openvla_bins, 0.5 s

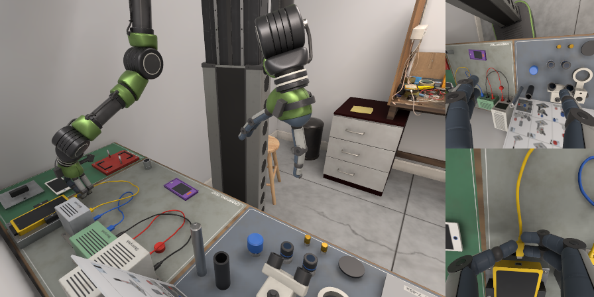R -497 163 876, 5 87 49, 88 19 -44, 6, tips 0 -12 128, 12 10 130, -12 12 130. L 105 5 546, -20 76 62, 68 56 -47, 126, tips 0 75 145, 12 -74 147, -12 -74 147. Base. Camera 569, -5 -88 -48

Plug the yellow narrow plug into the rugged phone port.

124 130 125 122 131 130 0 128 128 128 128 128 128 128 128 128 128 128 128 128 128 128 255 128 128 128 128 128 128 128 128 128 128 128 128
